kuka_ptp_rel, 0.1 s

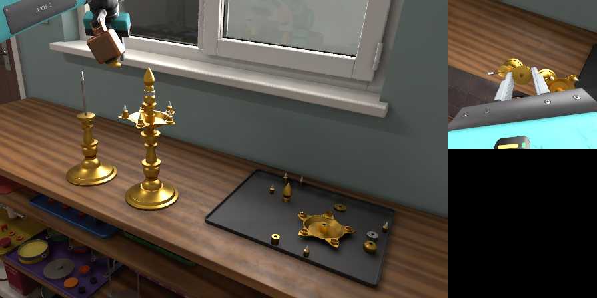R joints 21 -13 87 12 85 150, 543 -135 399, 40 6 -91, 17 -98 1, 37. Base. Camera -474 -572 622, 90 9 -42, 13 -99 6

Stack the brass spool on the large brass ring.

PTP_REL {A1 -3.28, A2 -0.52, A3 0.43, A4 -1.73, A5 -0.32, A6 3.37}
GRIP(27.2)
